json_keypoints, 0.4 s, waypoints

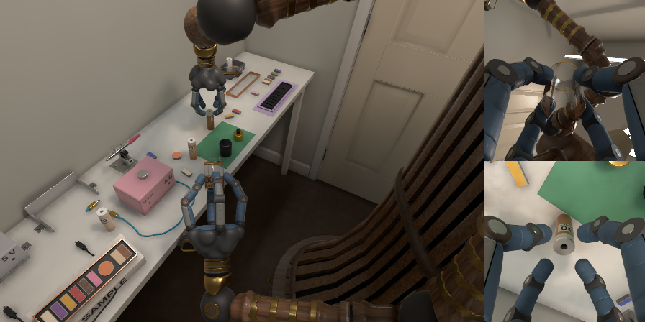R 612 -407 882, 0 0 -100, 55 83 0, 47, tips 0 -33 179, 34 0 179, 0 33 179, -34 0 179. L 502 49 1008, 17 -80 57, 95 30 14, 38, tips 0 28 178, 29 0 178, -1 -29 178, -28 0 178. Base. Camera 395 495 1548, 6 -69 -72, -99 -12 3
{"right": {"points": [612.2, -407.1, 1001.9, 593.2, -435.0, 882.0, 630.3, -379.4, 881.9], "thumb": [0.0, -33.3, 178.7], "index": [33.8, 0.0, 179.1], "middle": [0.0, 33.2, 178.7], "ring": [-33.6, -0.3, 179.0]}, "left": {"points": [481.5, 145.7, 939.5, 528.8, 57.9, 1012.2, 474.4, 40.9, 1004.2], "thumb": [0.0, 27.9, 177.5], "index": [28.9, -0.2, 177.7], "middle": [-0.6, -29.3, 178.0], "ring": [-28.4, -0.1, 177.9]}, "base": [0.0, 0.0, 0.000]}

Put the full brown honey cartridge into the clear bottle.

{"right": {"points": [611.5, -407.1, 989.9, 592.9, -435.3, 870.0, 630.0, -379.7, 869.8], "thumb": [0.0, -33.6, 178.4], "index": [33.7, 0.0, 179.1], "middle": [0.0, 33.0, 178.7], "ring": [-34.1, -0.3, 178.3]}, "left": {"points": [481.3, 145.7, 939.7, 521.6, 55.8, 1011.6, 481.1, 43.2, 1005.7], "thumb": [-4.0, 1.9, 162.5], "index": [-10.0, 0.0, 150.9], "middle": [0.5, 12.7, 150.0], "ring": [9.6, -3.1, 154.0]}, "base": [0.0, 0.2, 0.000]}
